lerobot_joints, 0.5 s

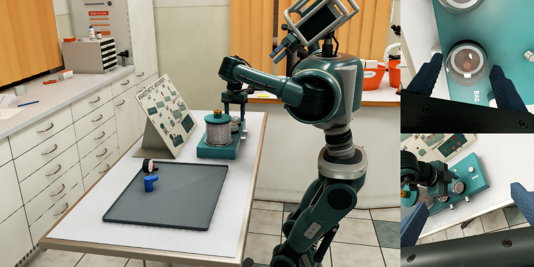R joints 19 68 50 140 -71 107 57, 286 -315 333, 67 32 -67, 4 -92 -39, 110. L joints 104 -11 -109 71 -69 75 161, 422 -129 89, -1 1 -100, 99 -12 -1, 64. Torso joints 425. Base. Camera -91 1487 659, 37 -86 -35, -93 -38 -4
{"right_j1.pos": 18.9, "right_j2.pos": 67.9, "right_j3.pos": 49.9, "right_j4.pos": 140.0, "right_j5.pos": -70.9, "right_j6.pos": 107.4, "right_j7.pos": 57.4, "right_grip.pos": 100, "left_j1.pos": 103.7, "left_j2.pos": -11.3, "left_j3.pos": -109.0, "left_j4.pos": 71.4, "left_j5.pos": -69.3, "left_j6.pos": 75.0, "left_j7.pos": 160.7, "left_grip.pos": 58, "t1.pos": 425.5, "forward.pos": 0.0, "left.pos": 0.0, "turn_left.pos": 0.0}

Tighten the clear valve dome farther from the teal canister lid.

{"right_j1.pos": 18.9, "right_j2.pos": 67.9, "right_j3.pos": 49.9, "right_j4.pos": 140.0, "right_j5.pos": -70.9, "right_j6.pos": 107.4, "right_j7.pos": 57.4, "right_grip.pos": 100, "left_j1.pos": 103.9, "left_j2.pos": -11.3, "left_j3.pos": -109.1, "left_j4.pos": 71.4, "left_j5.pos": -69.1, "left_j6.pos": 75.0, "left_j7.pos": 162.8, "left_grip.pos": 22, "t1.pos": 425.5, "forward.pos": 0.0, "left.pos": 0.0, "turn_left.pos": 0.0}
